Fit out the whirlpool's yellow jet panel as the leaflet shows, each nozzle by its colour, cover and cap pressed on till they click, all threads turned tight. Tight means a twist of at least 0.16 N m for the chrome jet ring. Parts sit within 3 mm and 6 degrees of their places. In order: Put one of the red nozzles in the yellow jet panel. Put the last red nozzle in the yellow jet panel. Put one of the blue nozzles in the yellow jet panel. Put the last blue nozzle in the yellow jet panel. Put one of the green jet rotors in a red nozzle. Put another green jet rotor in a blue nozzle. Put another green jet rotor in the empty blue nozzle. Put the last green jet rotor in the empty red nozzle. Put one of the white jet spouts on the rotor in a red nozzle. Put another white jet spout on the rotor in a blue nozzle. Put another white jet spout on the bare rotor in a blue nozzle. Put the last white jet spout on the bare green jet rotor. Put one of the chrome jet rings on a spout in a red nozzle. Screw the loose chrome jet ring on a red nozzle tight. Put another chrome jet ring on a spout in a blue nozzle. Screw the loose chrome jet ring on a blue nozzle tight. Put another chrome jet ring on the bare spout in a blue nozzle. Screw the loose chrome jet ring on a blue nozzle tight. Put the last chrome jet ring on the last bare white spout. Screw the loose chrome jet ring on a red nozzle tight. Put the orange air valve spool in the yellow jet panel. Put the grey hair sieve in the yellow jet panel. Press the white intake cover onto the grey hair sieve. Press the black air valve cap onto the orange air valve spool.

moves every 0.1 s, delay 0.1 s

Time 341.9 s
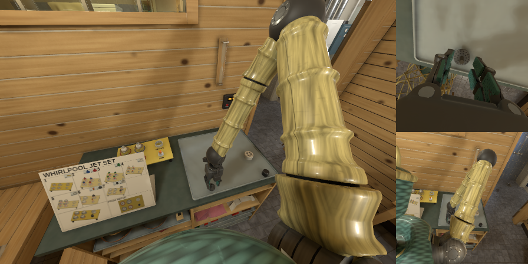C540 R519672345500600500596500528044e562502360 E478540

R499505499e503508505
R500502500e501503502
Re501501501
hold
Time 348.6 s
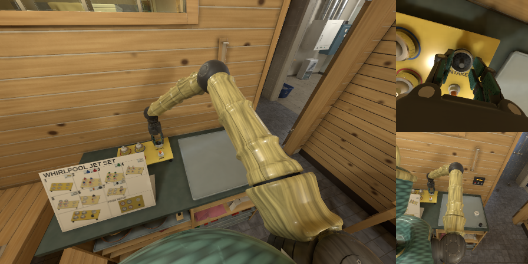C540 R427665422500600500596500528044e513537372 E478540

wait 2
R499494500e504498500
R500486499e506493499
R505477499e510486498
R511472498
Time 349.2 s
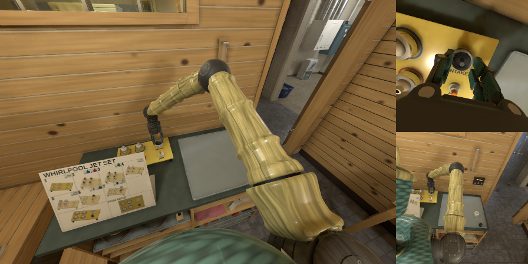C540 R427661421500600500596500528044e516534372 E478540

R521471497
R531475495500500500535
R542483494e538477498
R549491494e542482499
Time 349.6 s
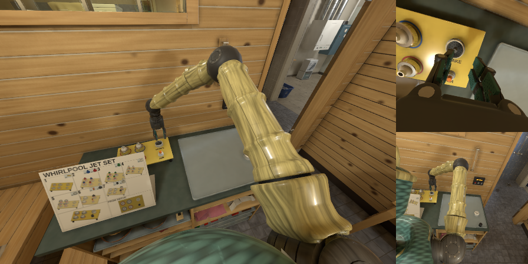C540 R438650420500600501596500528049e528523370 E478540

R553498494e543484498
R553500493e542485497
R553500492e542487496
R554499493e543488495
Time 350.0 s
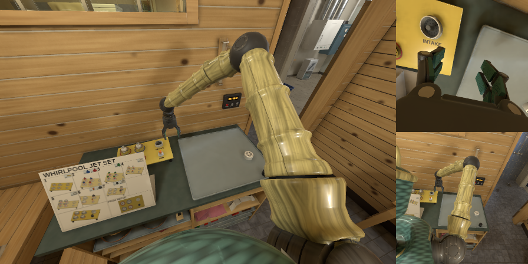C540 R461649417500600501596500528079e547516369 E478540

R554500493e543490493
R555500493e543491492
R554501493e542492491
R553499493e542493490
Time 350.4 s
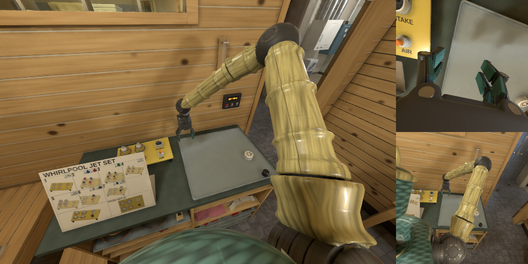C540 R484648414500600501596500528079e566512365 E478540

R553500492e543494488
R553500493e542496487
R554500493e543497485
R554500493e543498484
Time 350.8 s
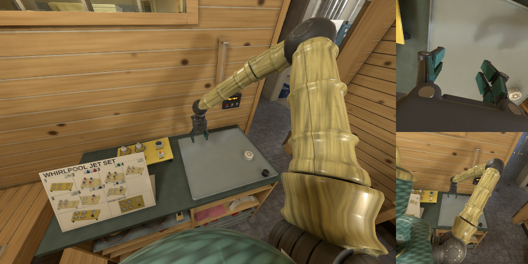C540 R507649412500600501596500528079e585510359 E478540

R554500493e543499483
R554500493e543501481
R553500493e542502479
R553500493e542503478
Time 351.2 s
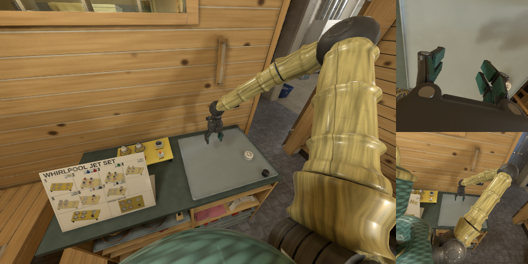C540 R531649409499600500596500528079e604510351 E478540

R553499494e542504477
R553500493e541506475
R554500493
R554500494
